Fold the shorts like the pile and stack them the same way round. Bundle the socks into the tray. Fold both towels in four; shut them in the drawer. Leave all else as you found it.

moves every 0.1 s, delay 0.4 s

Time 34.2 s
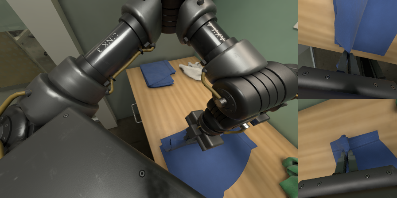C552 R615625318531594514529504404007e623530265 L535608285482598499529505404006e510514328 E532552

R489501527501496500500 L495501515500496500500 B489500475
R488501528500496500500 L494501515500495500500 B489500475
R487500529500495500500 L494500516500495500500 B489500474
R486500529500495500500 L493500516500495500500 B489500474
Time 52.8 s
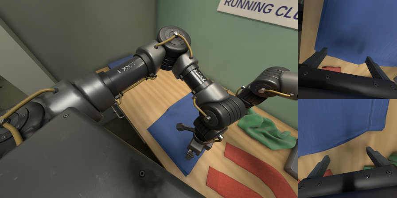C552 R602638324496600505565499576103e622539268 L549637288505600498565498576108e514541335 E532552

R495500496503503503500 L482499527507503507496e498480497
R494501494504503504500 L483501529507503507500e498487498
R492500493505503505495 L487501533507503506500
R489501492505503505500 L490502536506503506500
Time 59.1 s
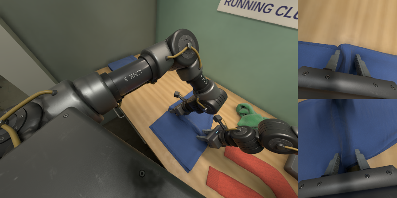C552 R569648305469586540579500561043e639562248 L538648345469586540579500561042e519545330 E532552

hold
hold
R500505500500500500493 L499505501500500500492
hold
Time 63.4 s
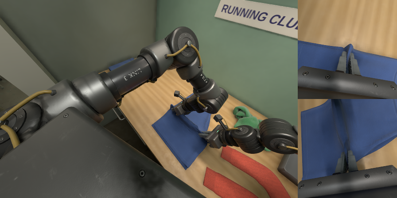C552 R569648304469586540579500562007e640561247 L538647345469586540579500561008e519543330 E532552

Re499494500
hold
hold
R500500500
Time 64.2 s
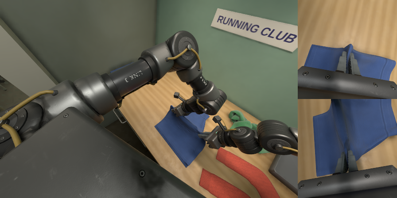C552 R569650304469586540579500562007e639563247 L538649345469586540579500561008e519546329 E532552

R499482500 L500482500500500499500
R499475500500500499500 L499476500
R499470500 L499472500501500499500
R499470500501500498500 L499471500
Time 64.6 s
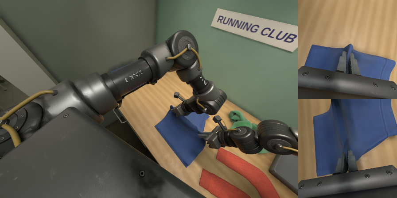C552 R569649304469587540579500562007e639562247 L538648345469586540579500561008e519544330 E532552

R500471500 L500471500
R499471500 L500470500501500499500
R500471500500500499500e498471500 L500471500e494471495
R500470500501500498500e497470500 L500471500501500499500e496466489
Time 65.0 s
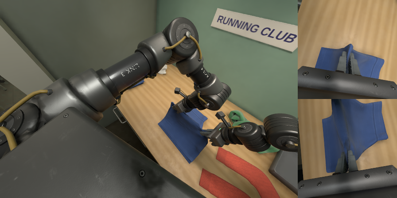C552 R569638304470587540579499562007e639553248 L538638345471587540579498561008e516536331 E532552

R500469500501500498500e497471499 L500471499501500498500e496469489
R501470499502500497500e497473497 L501470498502500497500e493472493
R503471498502500497500e497473495 L503470498502500497500
R504471498502500497500e498473492 L505471499502500497500
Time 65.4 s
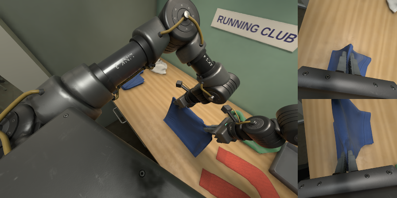C552 R569626304472587541579497561007e638542247 L538626345472587541579497561008e514524329 E532552

R506471498502500497500e497472490 L505471498503499497500
R506471497502500497500 L506470497503499497500e495477488
R506475496502500497500 L506474497503500498500e497475483
R504480497502500497500 L505481497502500498500e498479484
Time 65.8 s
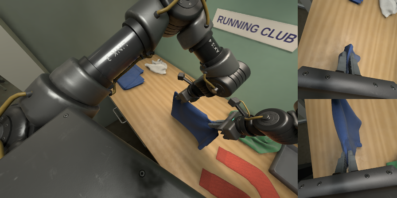C552 R570614304475587543579492561007e638531245 L539614344475587543579492561008e511514326 E532552

R503489498 L503490498
L501496500
hold
hold
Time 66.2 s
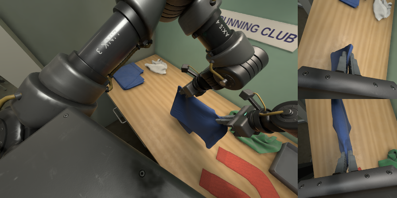C552 R572603303478586546578487561007e637522241 L541603343478586546578487561008e509505321 E532552

hold
L499500499
B500500502
B500500508
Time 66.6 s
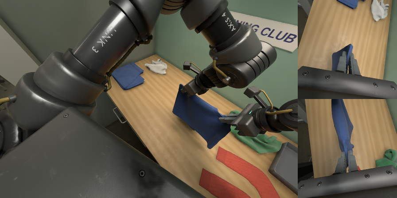C552 R572601303479586546578486561007e637521240 L542601343479586547578486561008e509503320 E532552

B500500516
B500500526
R498501501 L498501501 B500500534
B500500542
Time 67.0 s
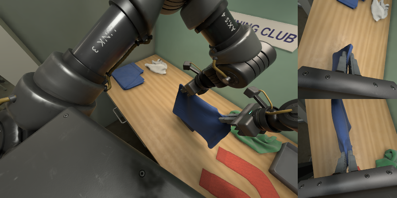C552 R572601303479586547578486561007e636521241 L541601343479586547578486561008e509503320 E532552

B500500550
R499500500 B500500557
L499500501 B500500562
B500500568
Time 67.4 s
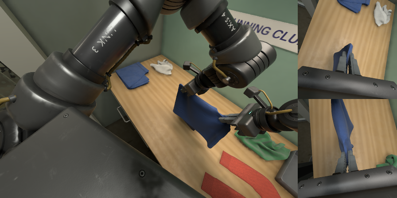C552 R572601303479586547578486561007e636521243 L541601343479586547578486561008e507503320 E532552

R499500500 L498500500 B500500573
B500500579
B500500582
B500500584
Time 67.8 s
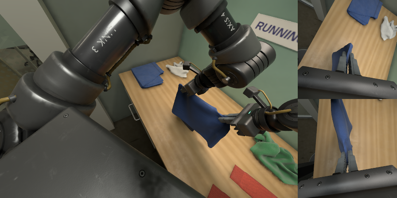C552 R572601303479586547578486561007e636521245 L541601343479586547578486561008e506503321 E532552

B500500586
L499500500 B500500587
R499500499 B500500589
B500500588
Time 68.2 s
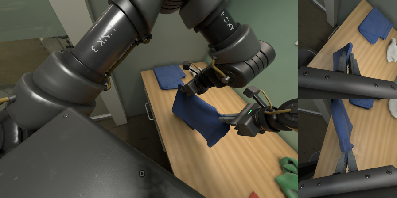C552 R572601303479586547578486561007e636521245 L541601343479586547578486561008e505503321 E532552

B500500587
B500500585
B500500580
B500500577
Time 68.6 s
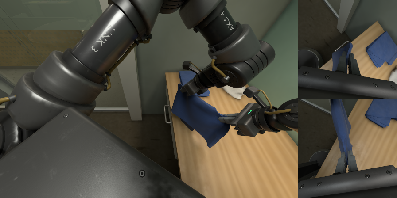C552 R572601303479586547578486561007e635521246 L541601343479586547578486561008e505503321 E532552

B500500572
L500501499 B500500565
B500500560
B500500553
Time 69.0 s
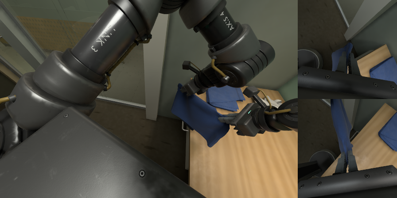C552 R572601303479586547578486561007e636521245 L541601343479586547578486561008e506503321 E532552

R501501499 L500500499 B500500546
B500500538
R501500498 L501500499 B500500530
L501500499 B500500521
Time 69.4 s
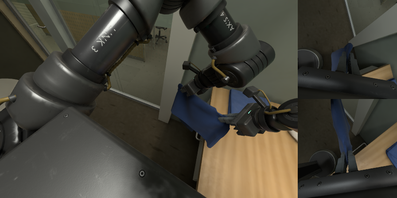C552 R572601303479586547578486561007e636521244 L541601343479586547578486561008e507503320 E532552

B500500513
R501501498 L501500499 B501500505
B508500501
B520500499
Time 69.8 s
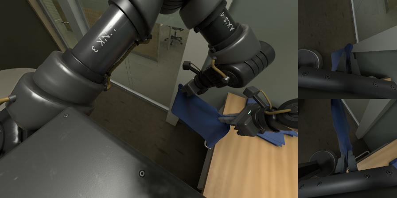C552 R572601303479586547578486561007e636521242 L541601343479586547578486561008e508503320 E532552

R501501502 B533500500
B543500500
B553500500
B560500500
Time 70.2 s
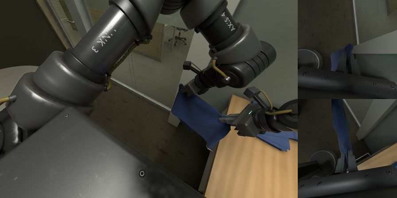C551 R573600303480586547578485561007e638521243 L542600343479586547578486561008e511504323 E532552

B566500500
B568500500
B568500500
B564500500
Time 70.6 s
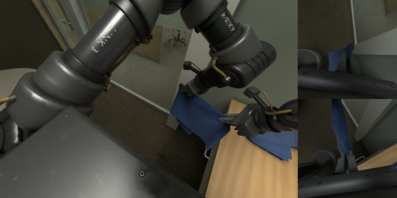C552 R572601303479586547578486561007e638521244 L542601343479586547578486561008e511503323 E532552

B559500500
B550500500
B541500501
B529500500
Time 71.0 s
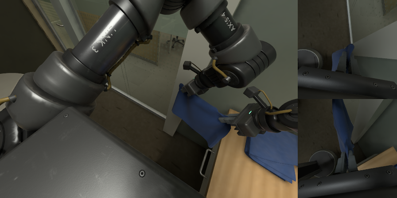C552 R572601303479586547578486561007e638521243 L541601343479586547578486561008e510503323 E532552

B515500500
B505500498
B500500492
B499500482
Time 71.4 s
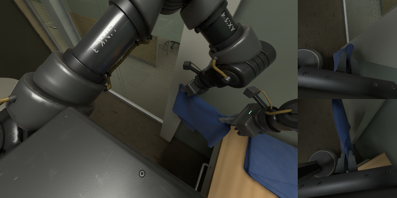C552 R572601303479586546578486561007e636521241 L541601343479586546578486561008e509503320 E531552

B500500471
R503502500 L502501500 B500500462
L503501500 B500500453
B500500444
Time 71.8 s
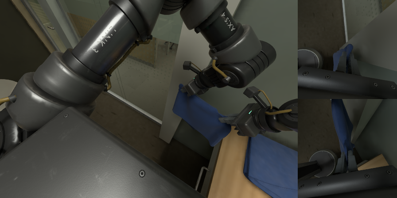C552 R572600303479586547578486561007e637521240 L542601343479586547578486561008e510503320 E532552

R500499497 B500500437
L499500498 B500500430
R500500498 B500500426
L501501500500501500500 B500500421
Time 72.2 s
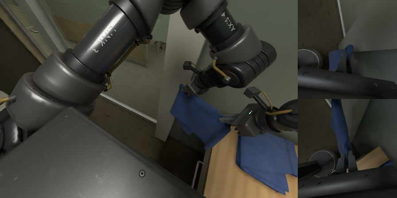C552 R572601303479586546578486561007e637521237 L542601343479586546578486561008e511503319 E532552

B500500417
L500500499 B500500414
B500500414
B500500414
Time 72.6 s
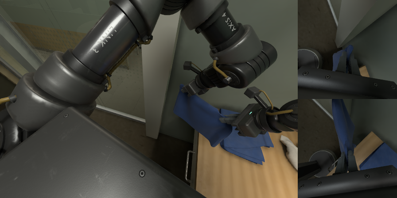C552 R573601303479586547578486561007e637521236 L542601343479586547578486561008e512504319 E532552

R499500499500501500500 B500500415
B500500417
B500500422
B500500427
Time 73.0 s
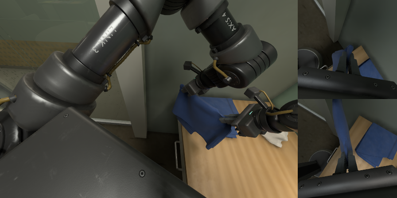C552 R573601303479586547578486561007e637521236 L542601343479586547578486561008e512503319 E532552

R499500500 B500500432
B500500439
B500500447
L498501500 B500500456
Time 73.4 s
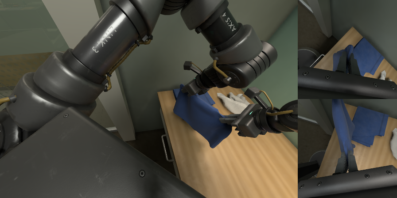C552 R573601303479586547579486560007e637521237 L542601343479586547578486561008e511503319 E532552

L498501501 B500500464
B500500474
R498501501 L498500501 B500500484
hold
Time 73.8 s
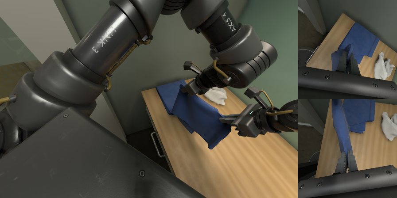C552 R573601303479586547579486560007e637521238 L542601343479586547578486561008e510504320 E532552

hold
R499500501
hold
hold
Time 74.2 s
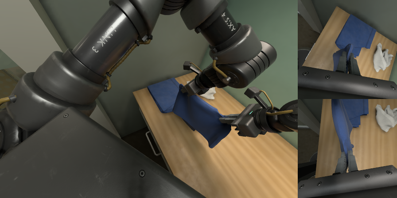C552 R572601303479586547578486560007e636521241 L542601343479586547578486561008e509503320 E532552

hold
hold
hold
hold
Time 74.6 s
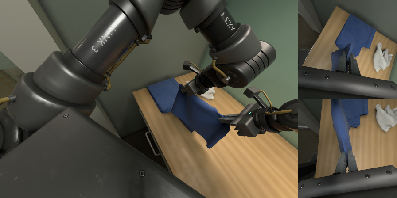C552 R572601303479586547578486560007e637521241 L542601343479586547578486561008e509503320 E532552

hold
hold
hold
hold
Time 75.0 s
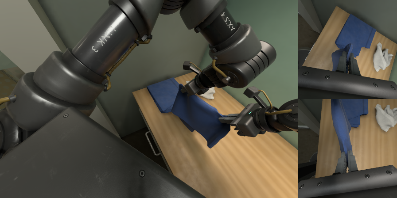C552 R572601303479586547578486560007e637521241 L542601343479586547578486561008e509503320 E532552

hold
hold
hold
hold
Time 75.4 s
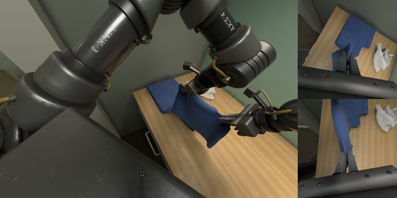C552 R572601303479586547578486560007e636521241 L542601343479586547578486561008e509503320 E532552

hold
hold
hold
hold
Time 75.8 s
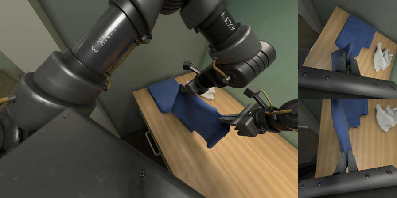C552 R572601303479586547578486560007e637521241 L542601343479586547578486561008e509503320 E532552

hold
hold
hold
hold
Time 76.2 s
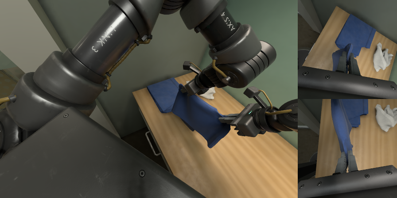C552 R572601303479586547578486560007e637521241 L542601343479586547578486561008e509503320 E532552

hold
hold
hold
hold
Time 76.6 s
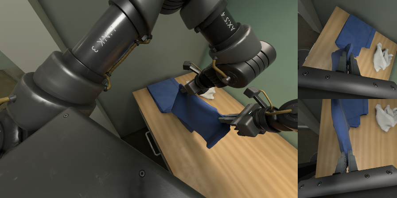C552 R572601303479586547578486560007e637521241 L542601343479586547578486561008e509503320 E532552

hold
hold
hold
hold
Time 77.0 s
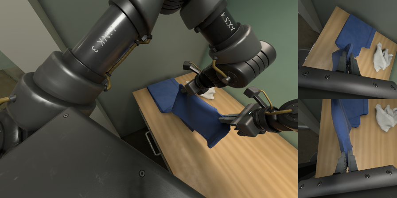C552 R572601303479586547578486560007e637521241 L542601343479586547578486561008e509503320 E532552

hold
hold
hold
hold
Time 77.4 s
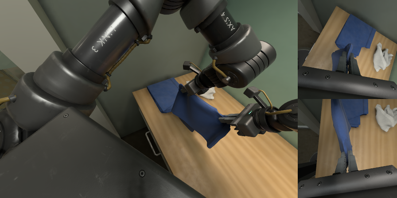C552 R572601303479586547578486560007e637521241 L542601343479586547578486561008e509503320 E532552

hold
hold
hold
R500500505501501499500 L500500506501501499500
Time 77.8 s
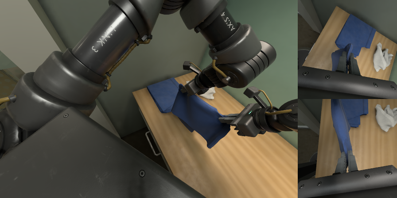C552 R572601303479586547578486560007e637521241 L542601343479586547578486561008e509503320 E532552

R500500512501501498500 L501500513
R500500520502501497500 L502500521502501498500
R501500526503501497500 L503500527503502496500
R502499528503502497500 L504499530504502496500
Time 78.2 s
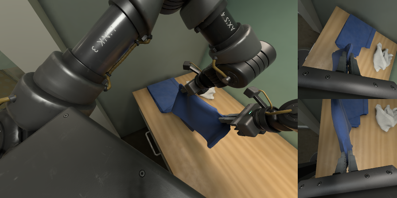C552 R572601303480586547579486560007e636521241 L542601343479586547578486560008e509503321 E532552

R502499528503502496500 L505499530504502496500
R502499527504502496500 L505499529504502496500
R502499527504502496500 L504499528504503496500
R502499527504503496500e487498517 L504499528504503496500
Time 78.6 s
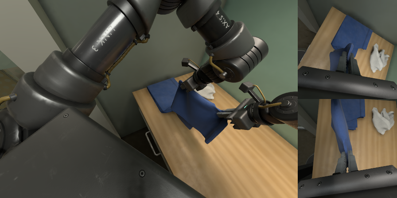C552 R573600312483585550579481559007e633521247 L543600352483585550579481559008e506504324 E532552

R502499528504502496500e486497517 L505499529504502496500
R502500527504502496500 L505500530503502496500e490509516
R502500527503502496500 L505500529503502496500e490511517
R502500527503502496500 L504500530504502496500
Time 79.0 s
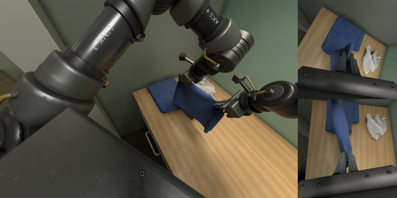C552 R574600323489584554579474555007e628521254 L545600364489583554579474555007e503506329 E532552

R502500528504502496500 L505499529504502495500e491509513
R503500527504502496500 L505500529504502496500e489513517
R503500526504502496500 L506500528504503496500e489516518
R503500527504502496500 L505500529504503496500e489516518
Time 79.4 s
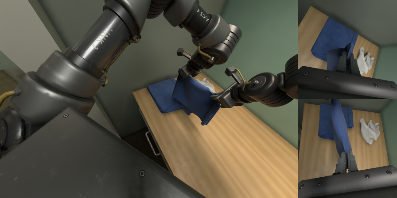C552 R575600334495581558579468552007e623521261 L547600376495582558579468552007e500509334 E532552

R502501527504502496500 L505501529504502496500e489517516
R502499528504502496500 L505500530504502496500e490517515
R502500526503502497500 L506500529504502496500e491518514
R503501526503502497500 L506500528504502497500e493518512
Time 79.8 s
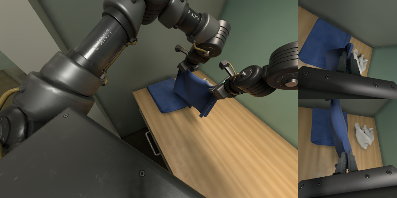C552 R576600346501579562578461548007e618523267 L549600388501579562579461548007e496516341 E532552

R503502526 L506501528503501498500
R503502527503501498500 L506503528503501498500
R503502526503501498500 L506503528503501498500e504510501
R503504525503501498500 L506504528503501498500e506511500
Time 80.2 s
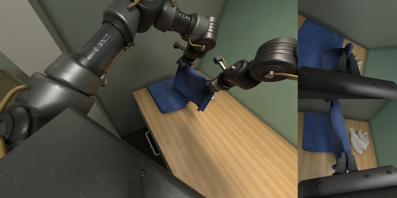C552 R577600357506576565578455545007e613525272 L552600400507576565578455544007e493523347 E532552

R503504526503501499500 L507503528503501498500e507512499
R503504527503501499500 L507504528503502498500e506514500
R503505527503501498500 L507505528503502498500
R503506526503501498500 L506507529503501498500
